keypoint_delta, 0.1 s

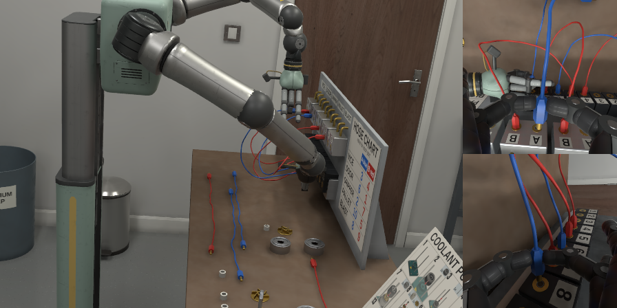R 316 735 1889, 5 48 87, -2 -87 49, 8, tips 0 -16 129, 23 78 145, 0 9 128, -23 84 143. L 239 534 1909, 3 100 -5, 0 5 100, 7, tips 0 15 127, 23 -88 141, 0 -10 130, -23 -87 141. Base. Camera 818, 3 34 94, 100 -9 0

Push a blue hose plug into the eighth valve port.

R507501501501492504501506497t500517489i500500500m500476483r500505497 L500500500500500494500501507t500486493i500500500m500526480r500500500 B500500500
